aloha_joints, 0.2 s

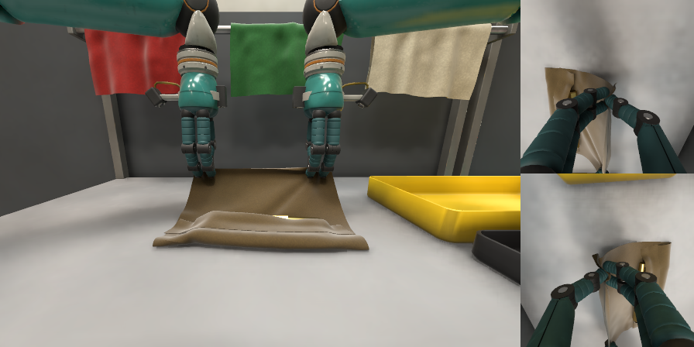R joints 109 53 -71 97 -84 93 68, 510 -98 73, 0 0 -100, -100 0 0, 0, tips 0 -8 145, 12 2 146, -12 3 146. L joints 109 53 -71 96 -85 93 68, 513 97 74, 1 0 -100, 100 -1 1, 0, tips 0 5 146, 12 -5 147, -12 -6 148. Torso joints 412. Base. Head 0 13. Camera 193 0 135, 98 0 -22, 0 -100 0
[1.905, 0.920, -1.238, 1.682, -1.476, 1.616, 1.179, 0.00, 0.000, 0.005, 0.146, 0.012, -0.005, 0.147, -0.012, -0.006, 0.148, 1.903, 0.924, -1.240, 1.688, -1.468, 1.614, 1.190, 0.00, 0.000, -0.008, 0.145, 0.012, 0.002, 0.146, -0.012, 0.003, 0.146, 0.412, 0.000, 0.000, 0.000, 0.001, 0.219]

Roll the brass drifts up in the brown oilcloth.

[1.925, 0.944, -1.218, 1.736, -1.443, 1.642, 1.218, 0.00, 0.000, -0.017, 0.133, 0.012, 0.013, 0.138, -0.012, 0.013, 0.138, 1.923, 0.949, -1.220, 1.741, -1.435, 1.639, 1.229, 0.00, 0.000, 0.012, 0.134, 0.012, -0.013, 0.138, -0.012, -0.012, 0.138, 0.412, 0.000, 0.000, 0.000, 0.001, 0.221]
